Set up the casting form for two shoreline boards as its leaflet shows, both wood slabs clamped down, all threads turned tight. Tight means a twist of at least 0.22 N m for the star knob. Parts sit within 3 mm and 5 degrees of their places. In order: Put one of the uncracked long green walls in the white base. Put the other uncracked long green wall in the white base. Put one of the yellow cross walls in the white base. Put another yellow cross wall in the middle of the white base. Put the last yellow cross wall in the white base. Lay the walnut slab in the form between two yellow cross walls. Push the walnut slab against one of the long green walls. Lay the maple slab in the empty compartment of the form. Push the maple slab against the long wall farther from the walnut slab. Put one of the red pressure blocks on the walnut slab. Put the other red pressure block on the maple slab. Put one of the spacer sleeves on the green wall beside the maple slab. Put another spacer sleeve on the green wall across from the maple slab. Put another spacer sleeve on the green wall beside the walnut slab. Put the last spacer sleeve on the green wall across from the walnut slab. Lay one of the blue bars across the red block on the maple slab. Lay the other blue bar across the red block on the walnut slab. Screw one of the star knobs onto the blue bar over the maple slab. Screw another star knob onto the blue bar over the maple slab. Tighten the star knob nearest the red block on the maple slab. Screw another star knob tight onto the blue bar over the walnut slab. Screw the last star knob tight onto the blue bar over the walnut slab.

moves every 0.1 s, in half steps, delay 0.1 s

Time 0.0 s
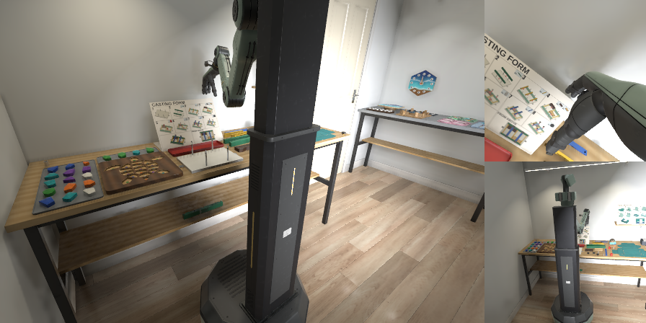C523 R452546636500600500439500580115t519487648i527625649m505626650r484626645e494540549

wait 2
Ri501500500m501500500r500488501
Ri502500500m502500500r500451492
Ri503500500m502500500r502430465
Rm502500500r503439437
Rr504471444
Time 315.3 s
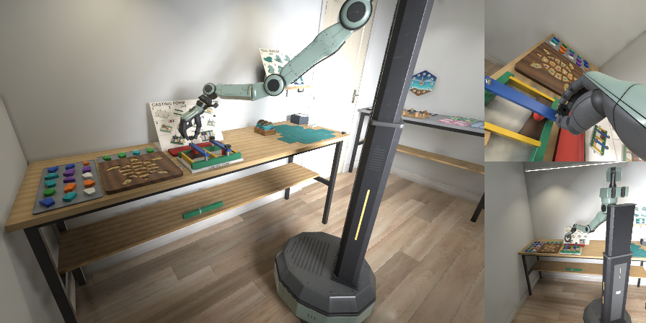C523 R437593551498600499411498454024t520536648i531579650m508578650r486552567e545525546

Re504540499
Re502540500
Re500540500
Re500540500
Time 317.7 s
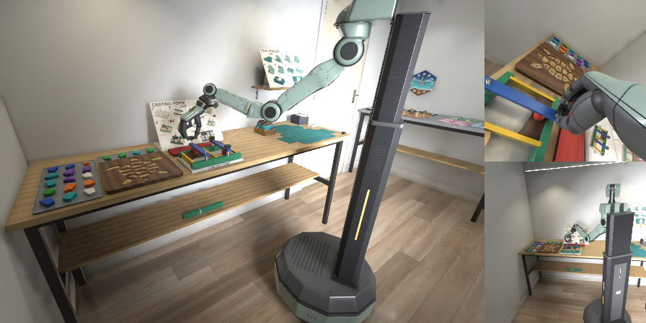C523 R437593551498600499411498454024t520535648i530579650m508577650r486552567e543556547

R502506502
R502510502
R502512500
R500510500
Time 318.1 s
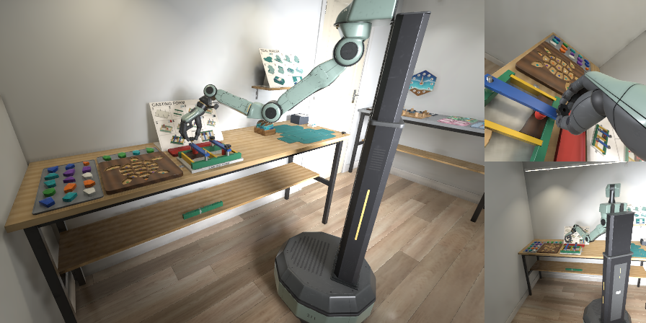C523 R438595551498600499411498454024t520535648i530579650m508577649r486552567e544557547

R500510500
hold
hold
R500506500t501528490m500488495
R500504500
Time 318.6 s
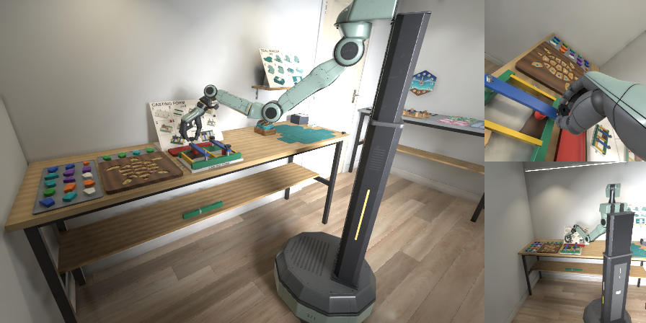C523 R438595551498600499411497454024t520535648i530579649m508577649r486552567e544557547

R498504500
hold
R498504500
hold
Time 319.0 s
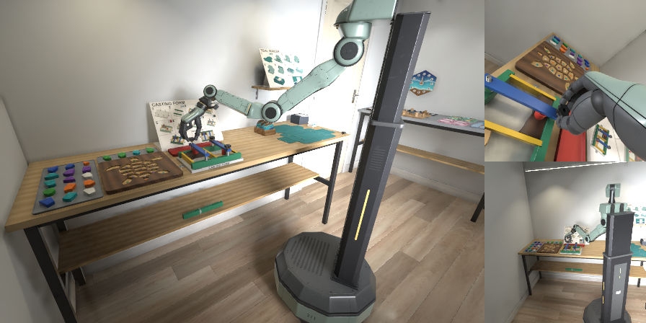C523 R437596551498600499411498454024t519535648i530579649m508577649r486552567e543557547

R500498498
R502498498
R502500498
hold
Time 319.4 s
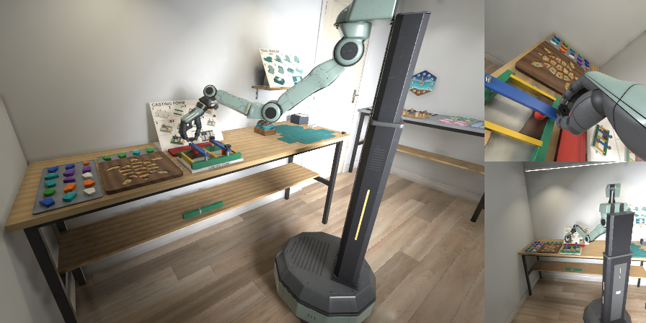C523 R437595551498600499411498454024t519535648i530579649m508578649r486552567e543557547

R504500499
hold
R502500502
hold
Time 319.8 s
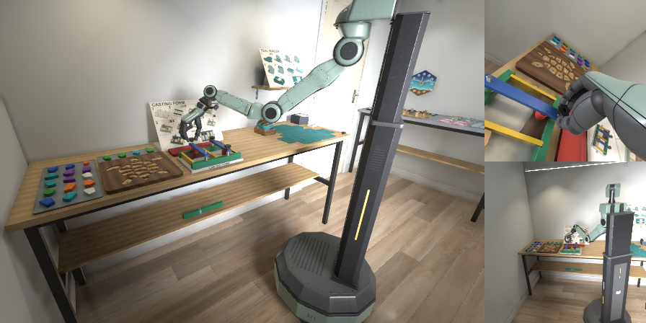C523 R438595551498600499411498454024t518535648i530579650m508578649r486552567e544557546

R503500504
R501500504
hold
R500498502
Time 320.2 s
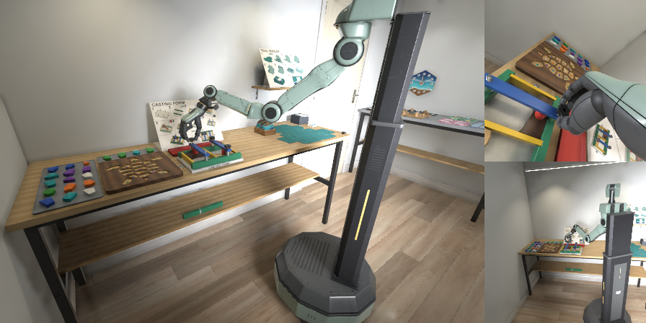C523 R437595551498600499412498453024t518535648i530579650m508578649r486552567e544557547

R500498500t504527491m500486495
R500500498
R502502498
R502506500
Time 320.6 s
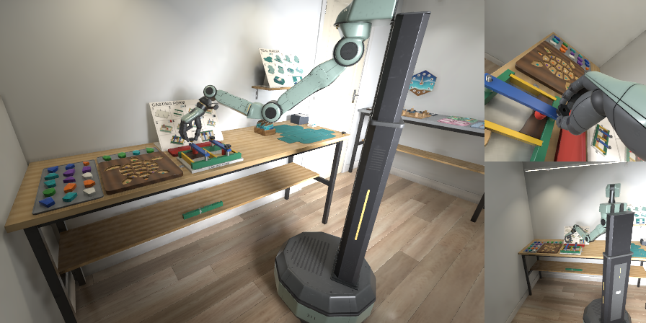C523 R437595551498600499411498454024t519535648i530579650m508578650r486552567e544557547

hold
hold
hold
R502504500
R500508500500506500500
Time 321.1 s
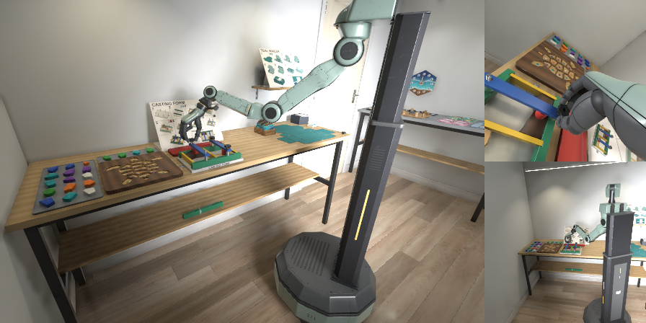C523 R437596551498600499411498454024t519535648i530579650m508578650r486552567e544557547

R502508500500530500500
R502502498500554500500
R504502497500566500500
R502502498500568500500
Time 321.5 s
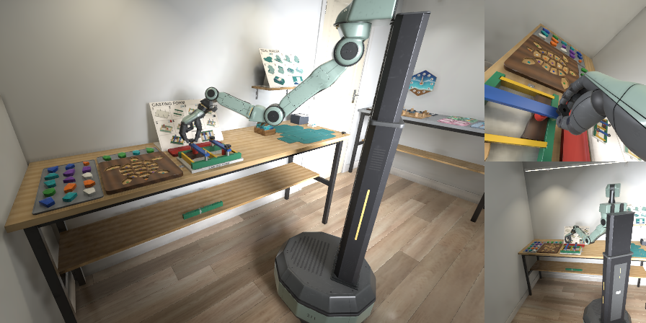C523 R437597551498600499404498474024t518535648i530579649m509578650r486552567e547561543

R502502498502568500500
R502502498502568500500
R501502496502568500500
R501502496502568500500
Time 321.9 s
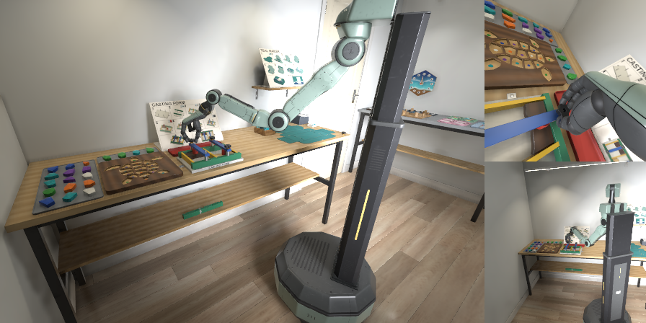C523 R437597551498600500403498526024t518535648i530579649m509578650r486552567e550566535

R500502498500570500500
R500502498500572500500
R500502498502572498500
R500502498502564498500
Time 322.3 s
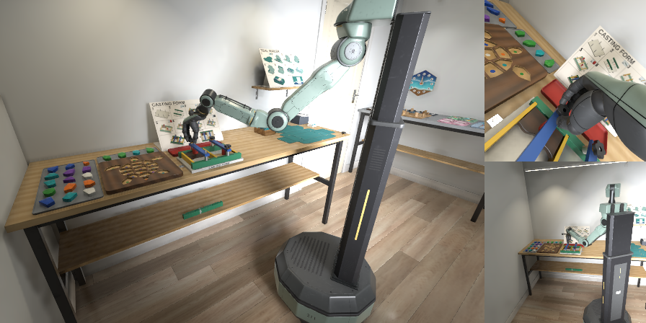C523 R437597551498600501435498576024t518535648i530579649m509578650r486552567e544560526

R500502498502536500500t505527491
hold
hold
hold
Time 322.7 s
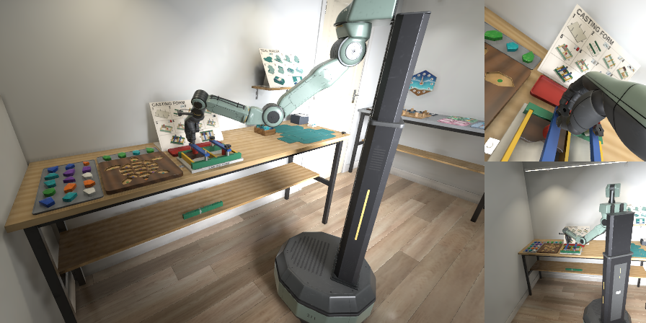C523 R437597551499600502454497589024t519535648i530579649m509578650r486552567e541557525

Rt502518495i499490497m499491497
R498500500500498498500t500504499i500498499m500498499
R483500509498488498500t500499500i500501500m500501500
R467500519498478500500
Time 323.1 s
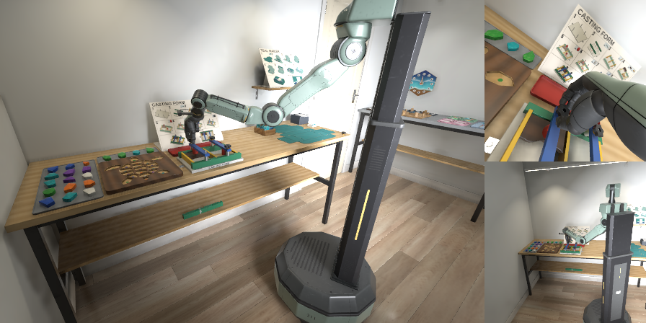C523 R437597551500600502452498588026t519533649i530579649m508578650r486552567e540557525

R458500523498474500500t501502499i500502500m500502500
R456502527498474500500i500502500m500502500
R467502531500474500500t500509498i500504500m500504500
R487502537500472500500t497508498i500506500m500506500r500498505
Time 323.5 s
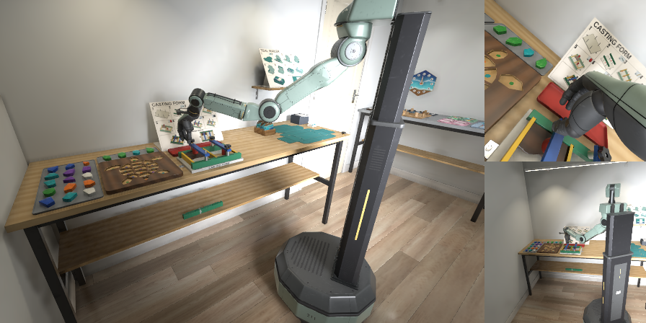C523 R429597553501600500436500577038t524523650i530581649m508579649r486552567e537552528

R505500534500472502500t493505498i500504500r500497507
R518498527500472502500t490501499r500497509
R525500511500470500500t489496501i500499501r500499507
R528506499500470500500t491492502r500499505
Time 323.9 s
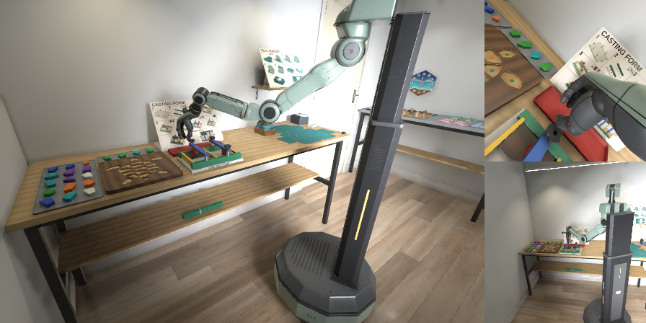C523 R430597560500600500420500560029t519537646i530585649m508585650r487549576e540556535

R525506483500472500500t495489502r500500503
R521504473500472500500t499489502
R510500466500472500500t503491501r500500501
R501500463498472500500t505494501
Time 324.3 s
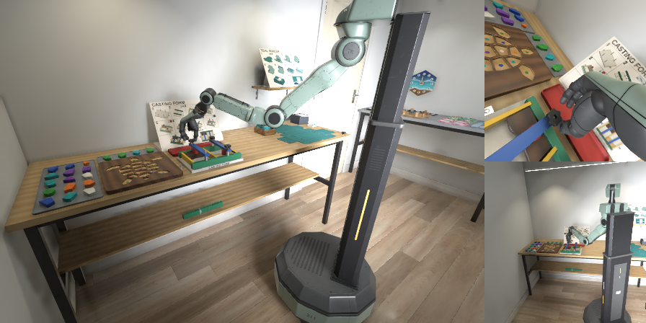C523 R434598556500600501410500544038t511527648i530584650m508585650r487549579e545561535

R489500463498474500500t508497501
R479500467500474500500t509501501
R471498477500474502500t509505501
R467498490498474502500t507509500
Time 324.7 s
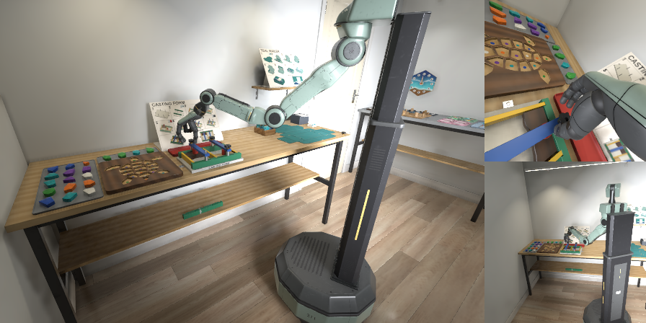C523 R432598549501600501403500524048t518517649i530584650m508585650r487548579e545561535

R470498504498474500500t504512499
R472498514498472502500t500512499
R482498522500472502500t496511498
R495498527500472502500t493507499
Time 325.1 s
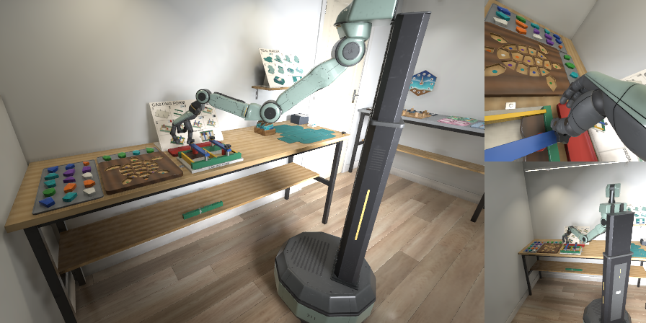C523 R426598548500600500400500503038t529527649i530584650m508585650r487548579e540555537

R508498531500472500500t491503499
R519502527500474500500t489497500
R529502515500474500500t491491501
R534504497500472500500t494486502
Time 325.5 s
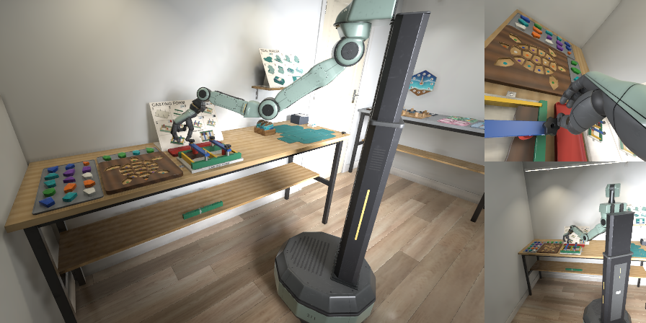C523 R428597554500600501402500481025t516541646i530584650m508585650r487548579e540553544

R533506483498472500500t499484503
R530504474498472498500t503485503
R518502466500472498500t507491502
R506500460500474500500t509497501
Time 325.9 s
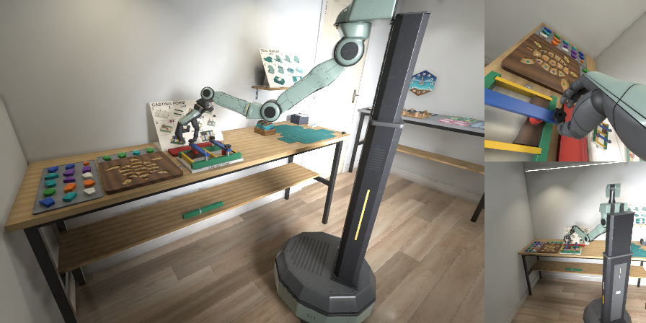C523 R434598551500600500407500463043t511522649i530584650m508585650r487548579e542556545

R495500462498484500500t509502501
R482500473t508507500
R473498485500500500500t505511500
R469498496t502514499
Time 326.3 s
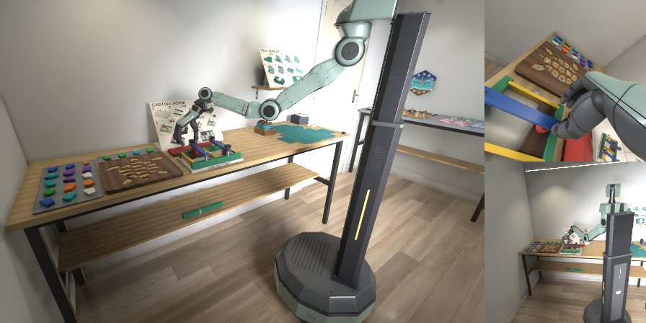C523 R432598543500600500411500454048t525517650i530584650m508585650r487548579e539553543

R469498508t498514499
R475498519t495510498
R481498530t492507498
R493498538t490502499
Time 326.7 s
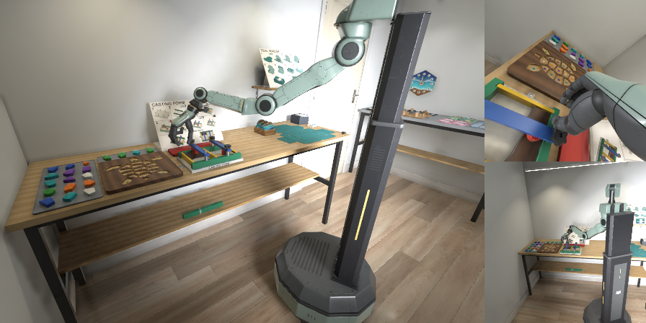C523 R427598544500600500411500454032t527533648i530584650m508585650r487548579e535548543

R507500537t490497500
R520502531t492492502
R528504517t495488502
R532506506t499485503
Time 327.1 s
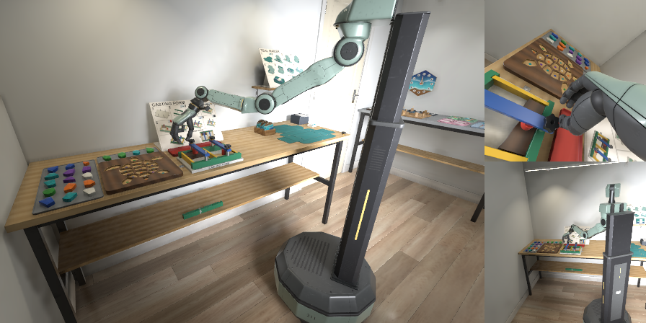C523 R428597551499600500411500454027t515539646i530584650m508585650r487548579e535547547

R531506492t503486503
R527502481t506489502
R517500472t509495501
R506500466t510500501
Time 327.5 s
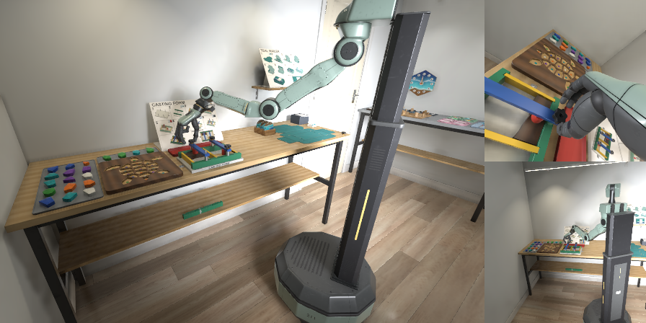C523 R434598550499600500411500454045t512521649i530584650m508585650r487548579e540553546

R492500469t509504500
R481500477t507508500
R473500487t503510499
R471498496t499512499
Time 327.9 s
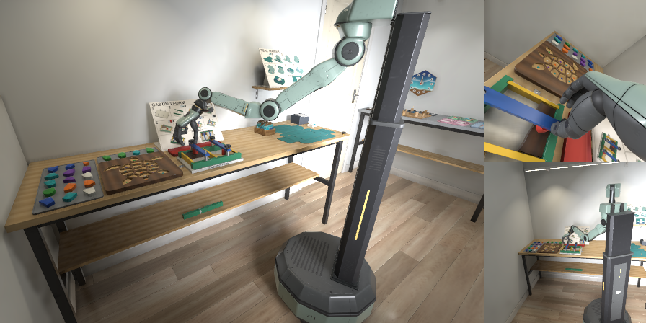C523 R432598544500600500411500454047t525518650i530584650m508585650r487548579e540554543

R471498508t496512498
R473498519t494510498
R481498530t492505499
R495500536t490500500
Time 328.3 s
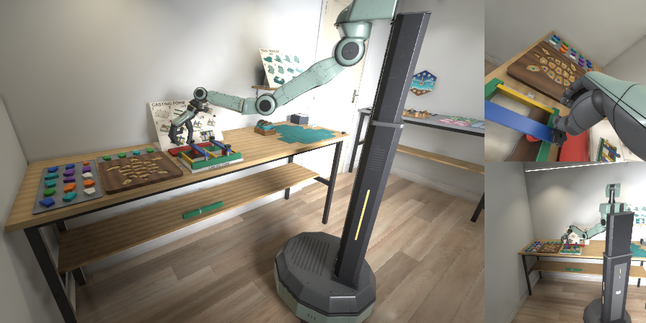C523 R427598544500600500411500454031t526534647i530584650m508585650r487548579e535548543

R507502537t490495501
R521504533t492490502
R528506519t496487502
R534506506t500485503
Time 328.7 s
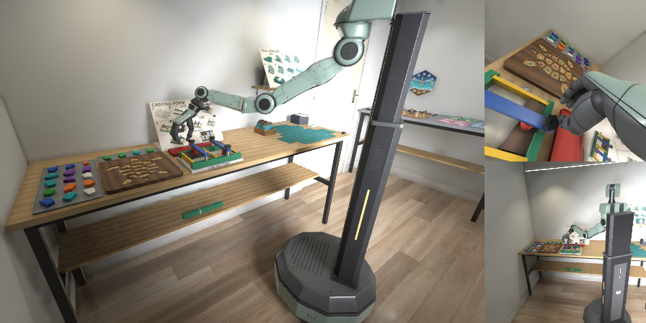C523 R428598551499600500411500454028t514537647i530584650m508585650r487548579e535547547

R531504492t504487502
R527502481t506491502
R515500473t508495501
R504500469t509500500
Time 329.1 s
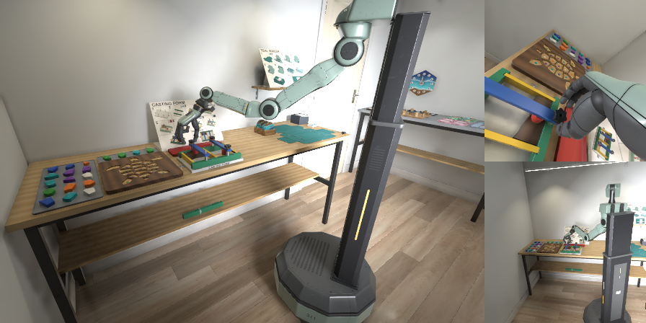C523 R434598549499600500411500454047t515519649i530584650m508585650r487548579e541555545

R492502469t507505500
R483500475t506509499
R475498485t503512499
R471498496t499512499
